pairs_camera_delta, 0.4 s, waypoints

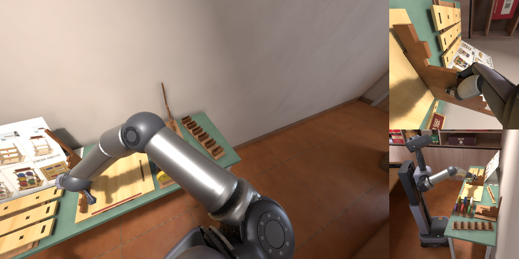R -474 202 530, -24 13 96, -95 18 -26, 3, tips 12 28 104, 21 42 106, 4 45 104, -9 36 47. Base. Head -39 47. Camera 610, 0 -69 -73

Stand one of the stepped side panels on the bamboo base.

position x=+0 y=-2 z=-3 grip=-3 thumb thumb_x=+5 thumb_y=+18 thumb_z=-7 index index_x=-2 index_y=-5 index_z=-2 middle middle_x=+0 middle_y=-7 middle_z=-4 ring ring_x=+0 ring_y=+0 ring_z=+0 | base forward=+0 left=+0 turn_left=+0.0
